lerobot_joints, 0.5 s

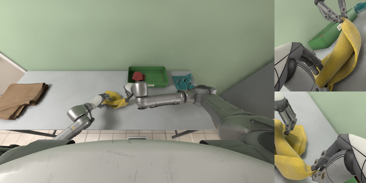R joints 46 28 -81 122 15 -78 67, 471 60 898, 0 0 -100, 82 58 0, 0, tips 17 39 135, 27 54 136, 7 57 136, -11 51 132. L joints -15 46 -31 122 15 -21 16, 448 244 827, 34 -23 -91, -76 51 -41, 38, tips 15 -25 133, 24 -80 135, 6 -80 135, -12 -80 132. Torso joints 810. Base. Head 0 57. Camera 123 1 1495, 54 0 -84, 0 -100 0
{"right_j1.pos": 46.4, "right_j2.pos": 28.0, "right_j3.pos": -80.7, "right_j4.pos": 121.6, "right_j5.pos": 14.8, "right_j6.pos": -77.7, "right_j7.pos": 67.0, "right_grip.pos": 0, "right_thumb_x.pos": 16.6, "right_thumb_y.pos": 39.1, "right_thumb_z.pos": 134.8, "right_index_x.pos": 27.4, "right_index_y.pos": 53.8, "right_index_z.pos": 135.7, "right_middle_x.pos": 6.7, "right_middle_y.pos": 56.9, "right_middle_z.pos": 136.0, "right_ring_x.pos": -11.1, "right_ring_y.pos": 51.5, "right_ring_z.pos": 131.7, "left_j1.pos": -15.0, "left_j2.pos": 46.4, "left_j3.pos": -31.2, "left_j4.pos": 122.1, "left_j5.pos": 14.7, "left_j6.pos": -21.4, "left_j7.pos": 15.9, "left_grip.pos": 37, "left_thumb_x.pos": 14.5, "left_thumb_y.pos": -25.5, "left_thumb_z.pos": 133.4, "left_index_x.pos": 24.5, "left_index_y.pos": -80.1, "left_index_z.pos": 135.3, "left_middle_x.pos": 6.4, "left_middle_y.pos": -79.8, "left_middle_z.pos": 134.9, "left_ring_x.pos": -11.6, "left_ring_y.pos": -79.5, "left_ring_z.pos": 131.7, "t1.pos": 809.6, "forward.pos": 0.0, "left.pos": 0.0, "turn_left.pos": 0.0, "pan.pos": 0.0, "tilt.pos": 57.2}

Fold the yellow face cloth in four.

{"right_j1.pos": 46.4, "right_j2.pos": 28.0, "right_j3.pos": -80.7, "right_j4.pos": 121.7, "right_j5.pos": 14.8, "right_j6.pos": -77.7, "right_j7.pos": 67.0, "right_grip.pos": 0, "right_thumb_x.pos": 19.6, "right_thumb_y.pos": 62.0, "right_thumb_z.pos": 125.9, "right_index_x.pos": 21.4, "right_index_y.pos": 40.8, "right_index_z.pos": 129.9, "right_middle_x.pos": 6.0, "right_middle_y.pos": 48.8, "right_middle_z.pos": 132.0, "right_ring_x.pos": -11.1, "right_ring_y.pos": 51.5, "right_ring_z.pos": 131.7, "left_j1.pos": -10.8, "left_j2.pos": 46.0, "left_j3.pos": -31.5, "left_j4.pos": 125.4, "left_j5.pos": 14.5, "left_j6.pos": -38.3, "left_j7.pos": 21.0, "left_grip.pos": 44, "left_thumb_x.pos": 13.4, "left_thumb_y.pos": -19.6, "left_thumb_z.pos": 133.8, "left_index_x.pos": 24.4, "left_index_y.pos": -80.3, "left_index_z.pos": 135.2, "left_middle_x.pos": 6.4, "left_middle_y.pos": -80.0, "left_middle_z.pos": 134.8, "left_ring_x.pos": -11.5, "left_ring_y.pos": -81.0, "left_ring_z.pos": 131.7, "t1.pos": 809.5, "forward.pos": 0.0, "left.pos": 0.0, "turn_left.pos": 0.0, "pan.pos": 0.1, "tilt.pos": 57.2}
